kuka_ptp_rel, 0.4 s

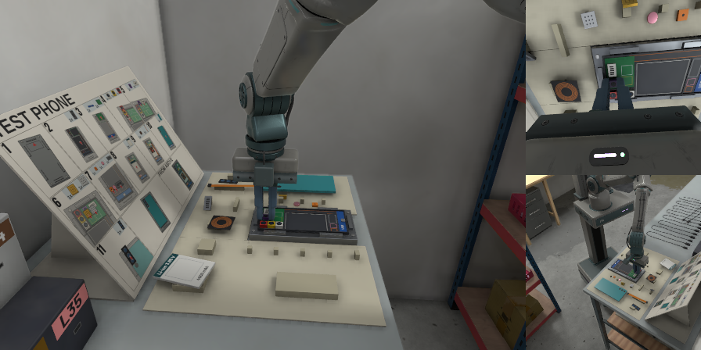R joints -15 63 -45 87 53 52 23, 624 -134 32, 0 0 -100, -95 -32 0, 11. Torso joints 559. Camera 391 393 390, 37 -82 -44, -91 -41 -1

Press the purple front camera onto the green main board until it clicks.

PTP_REL {A1 0.47, A2 0.98, A3 0.59, A4 -0.71, A5 0.29, A6 -0.42, A7 0.05}
GRIP(0.0)
